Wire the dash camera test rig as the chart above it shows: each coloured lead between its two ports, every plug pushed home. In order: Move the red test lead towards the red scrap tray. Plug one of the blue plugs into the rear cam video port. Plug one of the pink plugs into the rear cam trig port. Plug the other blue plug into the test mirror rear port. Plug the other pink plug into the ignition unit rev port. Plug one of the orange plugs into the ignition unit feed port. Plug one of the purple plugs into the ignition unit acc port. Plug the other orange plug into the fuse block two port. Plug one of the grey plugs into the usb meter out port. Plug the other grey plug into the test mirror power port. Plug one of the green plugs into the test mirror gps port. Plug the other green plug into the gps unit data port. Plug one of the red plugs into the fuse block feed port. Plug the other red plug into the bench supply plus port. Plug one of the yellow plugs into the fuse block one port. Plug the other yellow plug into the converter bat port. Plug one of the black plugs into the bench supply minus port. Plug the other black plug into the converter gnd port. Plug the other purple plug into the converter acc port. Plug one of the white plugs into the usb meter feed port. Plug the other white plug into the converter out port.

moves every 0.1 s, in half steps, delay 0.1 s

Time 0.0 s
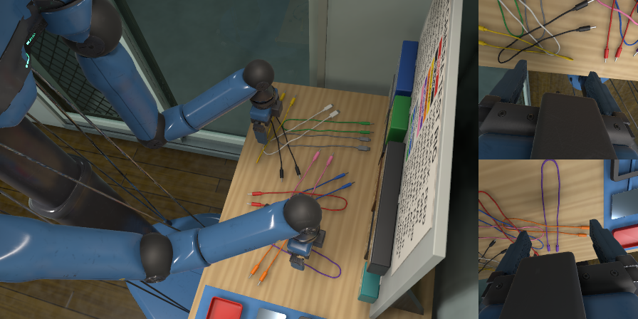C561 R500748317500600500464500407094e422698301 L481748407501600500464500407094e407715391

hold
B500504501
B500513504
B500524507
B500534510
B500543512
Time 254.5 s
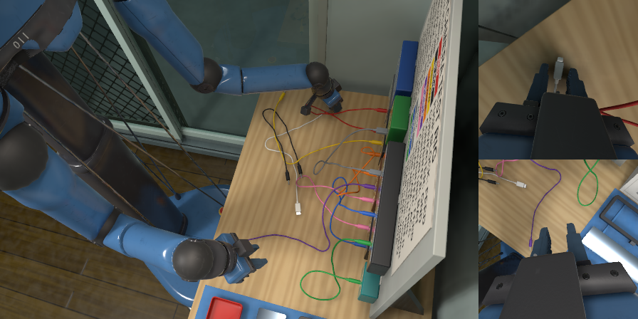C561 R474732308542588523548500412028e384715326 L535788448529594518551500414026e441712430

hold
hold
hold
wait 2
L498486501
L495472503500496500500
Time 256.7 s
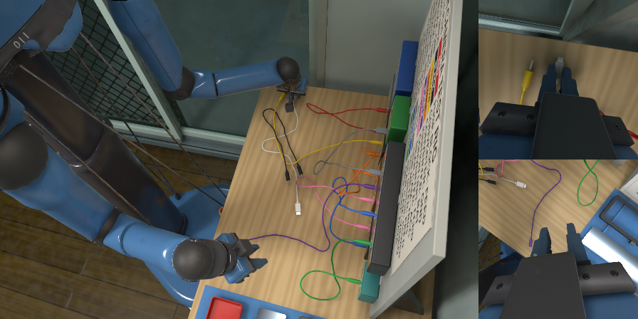C561 R474732308542588523548500412028e384715326 L504788464511594532595500468012e421715429

hold
L500500500500500500514
hold
hold
hold
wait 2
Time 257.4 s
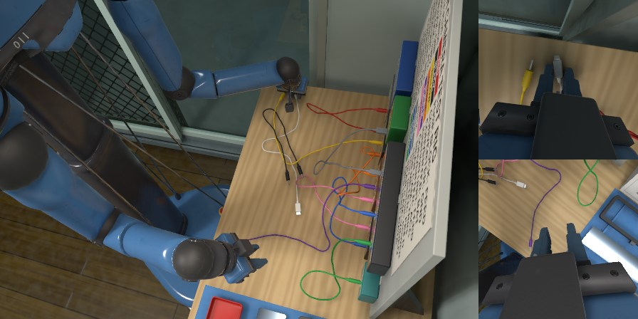C561 R474732308542588523548500412028e384715326 L504788464510594532595500468026e421715429

hold
hold
L498476501500500500504
L493454499499502498500
L476444497497510499500
L455450496496518502500
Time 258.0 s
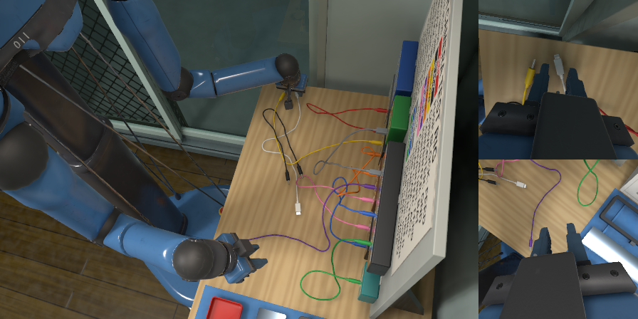C561 R474732308542588523548500412028e384715326 L503782464512594531594499466030e417715428

L446490496498520501500
L449532497502520499500
L468546499504514498500
L487540500
L498532501
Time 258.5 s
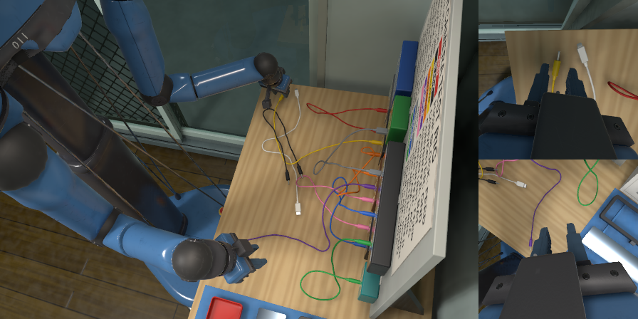C561 R473732308542588523548500412028e384715326 L491784463517594529588499452030e406714425

L500524500
L500512500
hold
hold
hold
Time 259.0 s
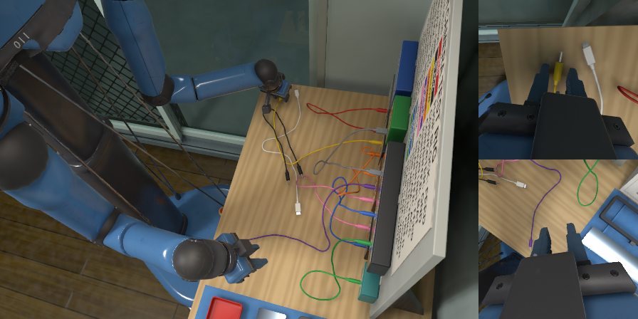C561 R474732308542588523548500412028e384715326 L491789463517594530588499452030e407714425

L500500500500500500470
hold
hold
hold
hold
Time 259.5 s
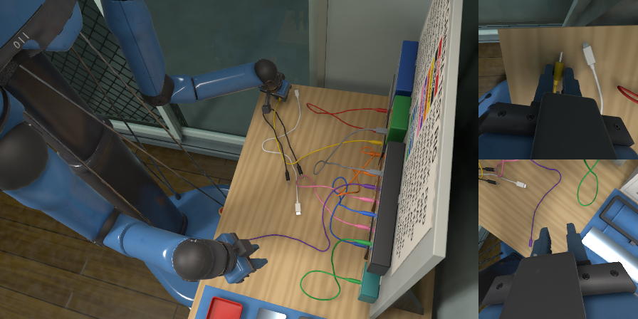C561 R474732308542588523548500412028e384715326 L491789463517594530588499452011e407714425

hold
hold
hold
L500478500
L504454500500502500500
L523438497498510501500
